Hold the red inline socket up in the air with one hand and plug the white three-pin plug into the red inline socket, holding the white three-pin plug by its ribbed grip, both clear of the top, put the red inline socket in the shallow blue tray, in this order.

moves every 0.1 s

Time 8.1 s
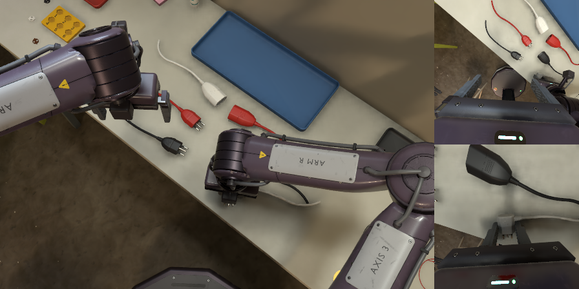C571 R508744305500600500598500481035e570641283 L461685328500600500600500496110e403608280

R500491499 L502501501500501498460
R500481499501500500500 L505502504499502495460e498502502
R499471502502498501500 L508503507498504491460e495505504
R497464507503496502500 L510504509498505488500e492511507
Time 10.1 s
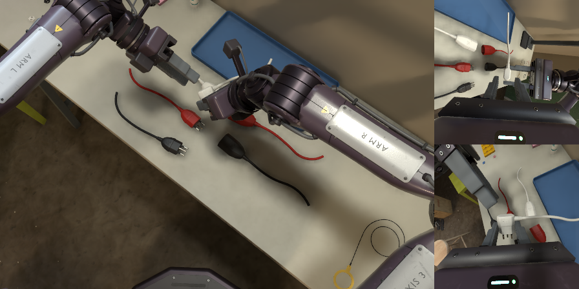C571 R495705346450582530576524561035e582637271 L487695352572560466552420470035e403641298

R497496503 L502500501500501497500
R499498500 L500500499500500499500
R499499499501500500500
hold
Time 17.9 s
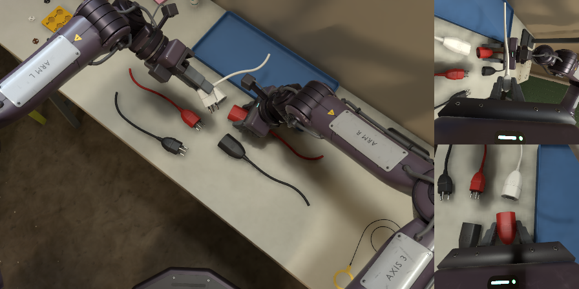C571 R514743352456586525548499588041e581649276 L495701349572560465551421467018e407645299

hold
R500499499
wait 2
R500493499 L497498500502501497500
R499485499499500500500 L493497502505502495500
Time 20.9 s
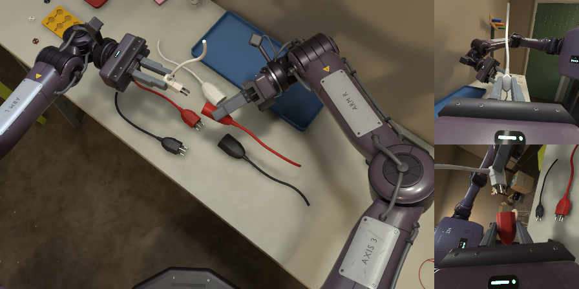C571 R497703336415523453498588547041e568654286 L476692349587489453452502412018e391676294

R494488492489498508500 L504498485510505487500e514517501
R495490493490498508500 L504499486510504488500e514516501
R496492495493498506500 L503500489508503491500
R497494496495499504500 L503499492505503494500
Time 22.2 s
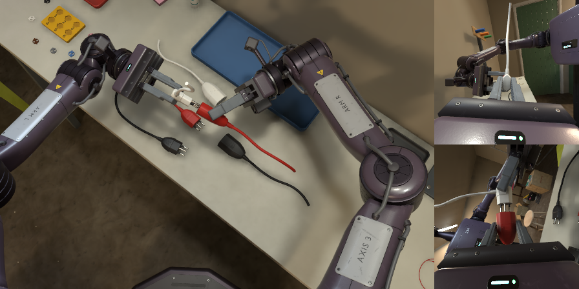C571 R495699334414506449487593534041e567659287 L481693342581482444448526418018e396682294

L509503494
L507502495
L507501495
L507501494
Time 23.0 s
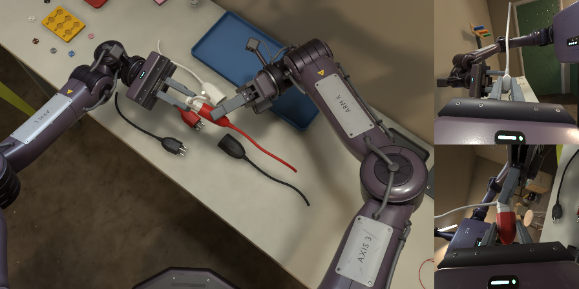C571 R496700334414507449487593534041e567659287 L487695339581482444449526418018e397683295

L512503491
L514503490
L516504489
L518504487
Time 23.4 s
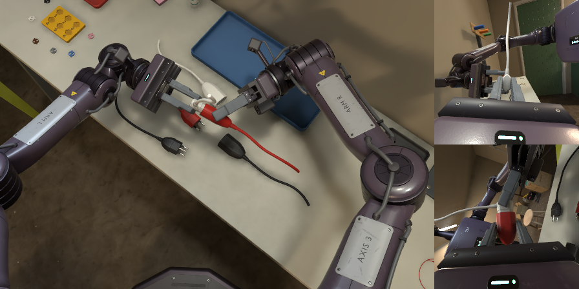C571 R497700333415507448487593534041e567658287 L490696338581482444449526418018e398683295

L518504487
L517503487
L517503487
hold
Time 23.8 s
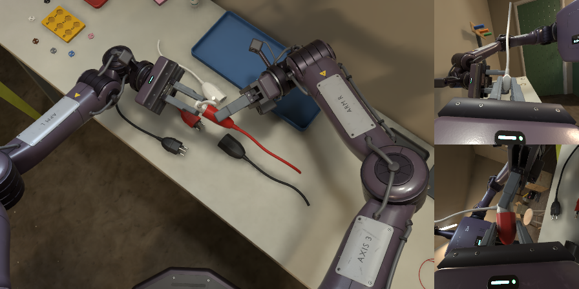C571 R498701333415507448487593534041e567658287 L491697338581481445450526418017e399684295

hold
L515502487
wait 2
L513502488
L510501489
L505499492
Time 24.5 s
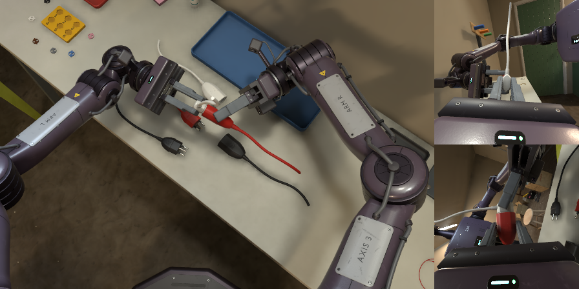C571 R498700333415507448487593534041e567658287 L491696338581481445450526418017e399684295

L501498494
L498498496
L495497498
L495497499
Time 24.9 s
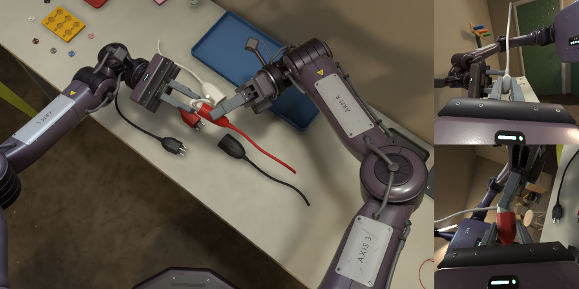C571 R495699334414507449487593534041e567659287 L489695338581482444449526418017e398683295

L495498500
hold
L497499499
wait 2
L497499499500500499519
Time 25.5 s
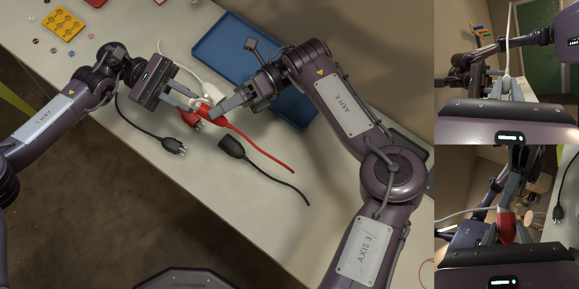C571 R495699334414506449487593534041e567659287 L488695339581482444449526418017e397682295

hold
hold
hold
hold
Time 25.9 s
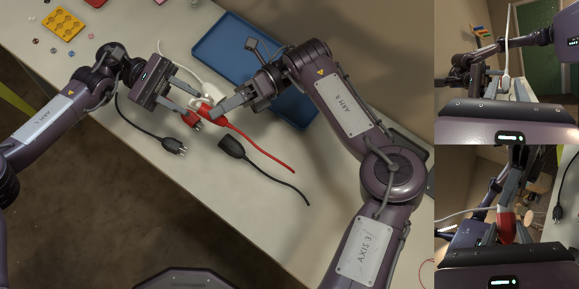C571 R495699334414506449487593534041e567659287 L488695339581482444449526418037e397683295

hold
L496499501
L490501505
L482500511
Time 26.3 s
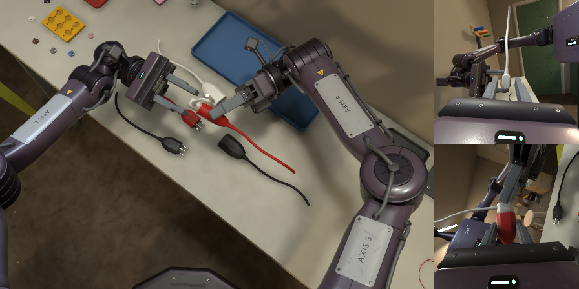C571 R495699334414506449487593534041e567659287 L486696340581481444449526418036e398683295

L473497517
R500500501501500499500 L468491520
R501502505503501497500 L468485520
R502504510506502495500 L473483516
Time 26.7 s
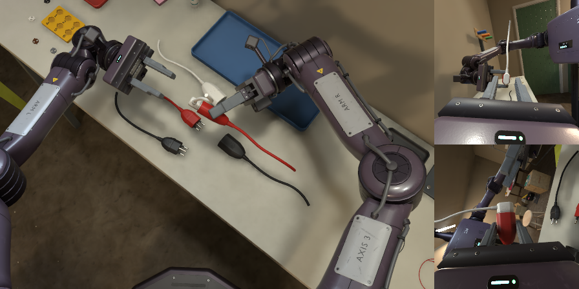C571 R496700335414509449489593536041e566658288 L473692349581481444449526418036e400681296

R504507515509503492500 L481484510
R506508520511504490500 L489489505
R506509523512505489500
R507510524512505488500
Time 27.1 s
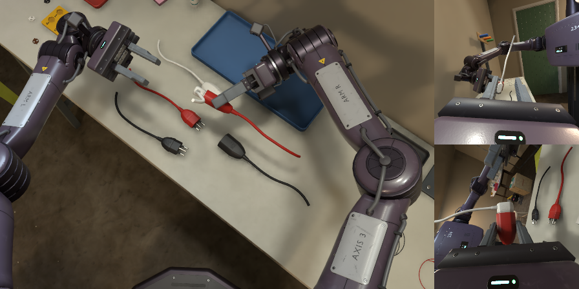C571 R498704344414528457504587550041e563654289 L467688353580481444449526418036e403679297

R507510524513504488500
R507509525513504488500
R507510525513505488500
R508509525513505488500
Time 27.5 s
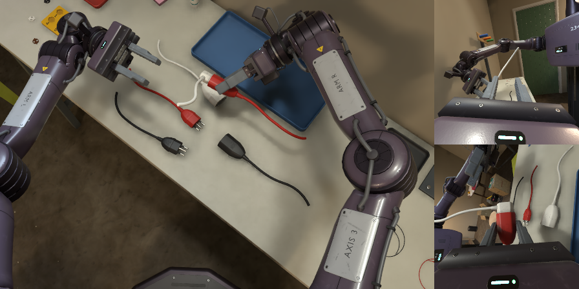C571 R501709356419551470522573565041e559650291 L467688353580481444449526418036e403679297

R508509524513505489500
R508509525513505489500
R509509525512505488500
R509508525512505488500
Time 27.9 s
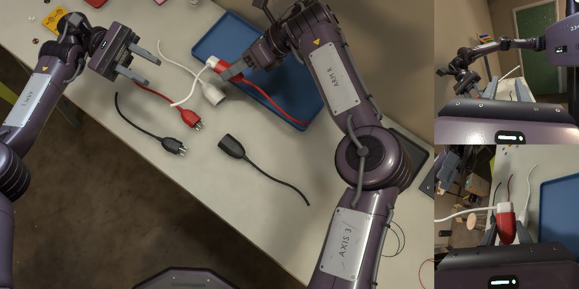C571 R505713368428569487539554574041e555647291 L468688353580481444449526418036e403679297

R509508525513504488500
R509508525513504488500
R509508525513505489500
R509509525513505489500
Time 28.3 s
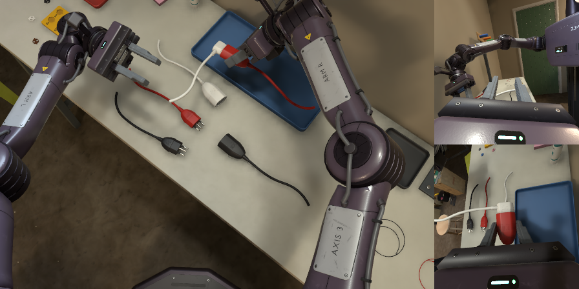C571 R509717380442581506551531580041e552645292 L467688353580481444449526418036e403679297

R510511525513505488500 L500498497
R509517523512504489500
R507525520510504491500
R506531514508503493500
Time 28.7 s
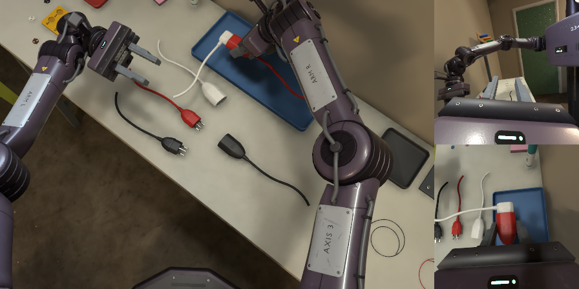C571 R513723390455587522559510580041e548648294 L467688353580481444449526418036e402679297

R503534508505502496500
R502531502502501498500
R501524499501500499500
R501515498
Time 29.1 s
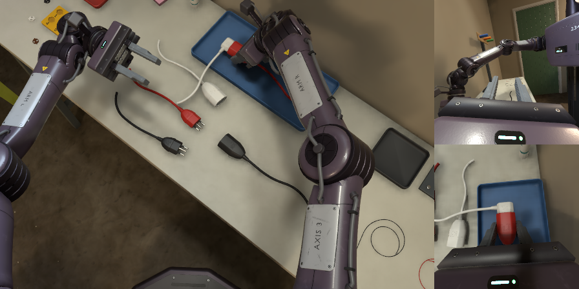C571 R514739394461588528561502579041e545657295 L467688353580481444449526418036e402679297

R500509497
R500504496
hold
hold
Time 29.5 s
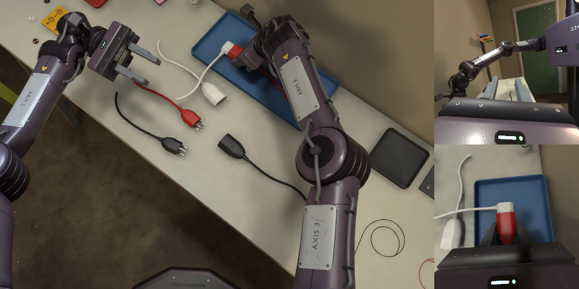C571 R515741394461587529561502579041e545659295 L467688353580481444449526418036e402679297

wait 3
R500499496 L500498496
hold
R501499496
L500499497
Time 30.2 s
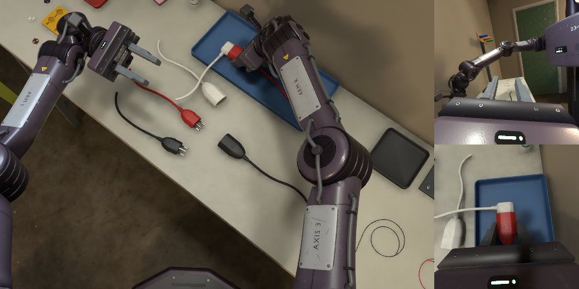C571 R514741393461587528561502579041e545658295 L467688353580481444449526418036e402679297

hold
hold
hold
R500499497500500500519
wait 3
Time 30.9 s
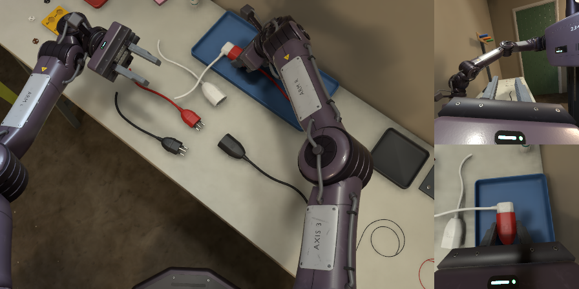C571 R515741393460587528561502579048e545658295 L468688353580481444449526418036e402679297

hold
hold
R500496498
R500490498e494503501
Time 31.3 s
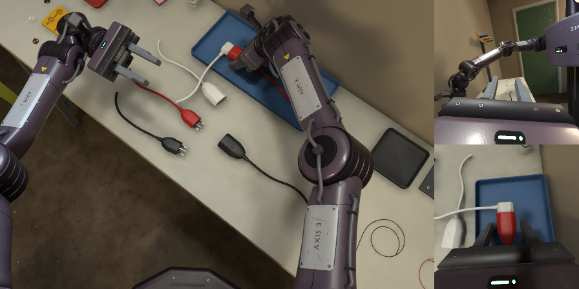C571 R515740393461587528561502579060e545658295 L468688353580481444449526418036e402679297

R500480497500500500530e496498500
R501469497e499489500
R501462497e499483499
R500460497
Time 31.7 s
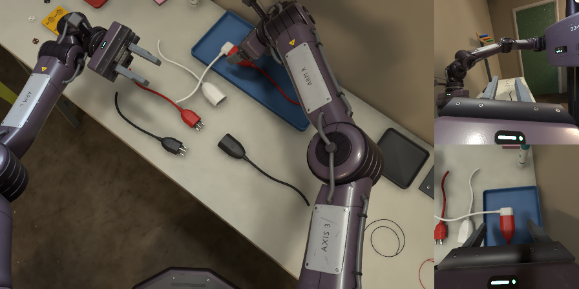C571 R515727393460587529561502579090e547652294 L468688353580481444449526418036e402679297

R500464497
R500473497
R500483498
R500492498
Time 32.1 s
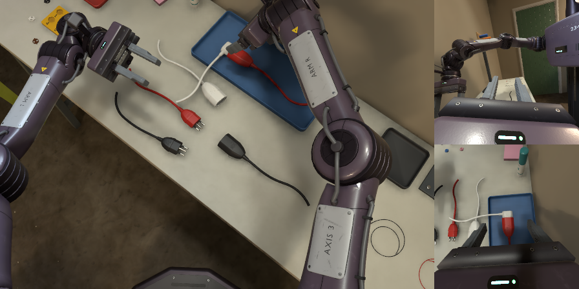C571 R515716393461587528561502579090e547645293 L467688353580481444449526418036e402679297

hold
hold
hold
hold
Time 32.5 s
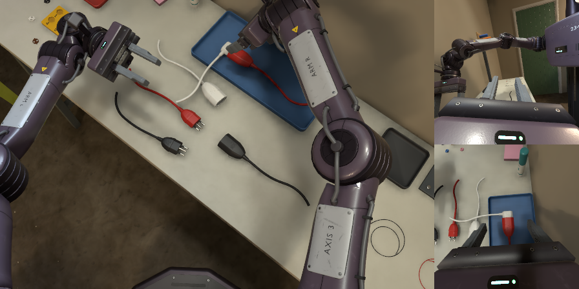C571 R515716393461587528561502579090e547645293 L468688353580481444449526418036e402679297

hold
hold
hold
hold
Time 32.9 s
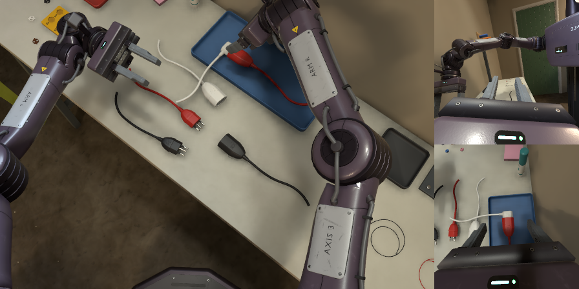C571 R515716393460587528561502579090e547645293 L468688353580481444449526418036e402679297

done
